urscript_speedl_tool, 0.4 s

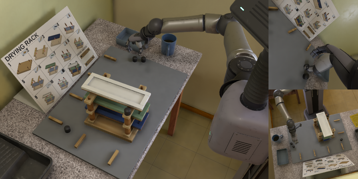R 12 924 1047, -1 100 0, -85 0 53, 37, tips 12 14 104, 19 64 106, 5 63 105, -9 34 55. Base. Camera 1055, 1 75 66, 100 -1 0

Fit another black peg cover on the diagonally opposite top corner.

speedl(in_tool([-0.088, 0.051, 0.117, 0.00, -0.02, 0.18]), a=5)
rq_move(140)
set_thumb([0.000, 0.000, 0.000])
set_index([0.000, 0.000, 0.000])
set_middle([0.000, 0.000, 0.000])
set_ring([0.000, 0.000, 0.000])
set_base([0.000, 0.000, 0.000])
